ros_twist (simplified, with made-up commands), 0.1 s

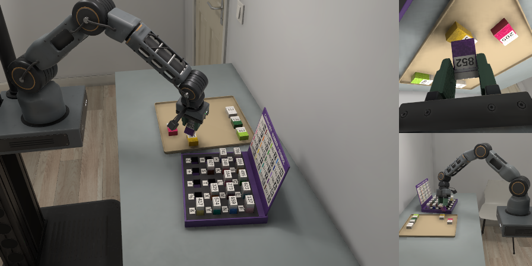R 553 -128 104, 4 35 -94, -81 56 17, 33. Base. Camera 383 -1138 804, 15 79 -59, 98 -18 2

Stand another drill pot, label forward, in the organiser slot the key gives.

twist: {linear: {x: 0.012, y: -0.095, z: -0.002}, angular: {x: 0.27, y: -0.35, z: -0.51}}
gripper: {position: 0.029}
cmd_vel: {linear: {x: 0.000, y: 0.000}, angular: {z: 0.00}}
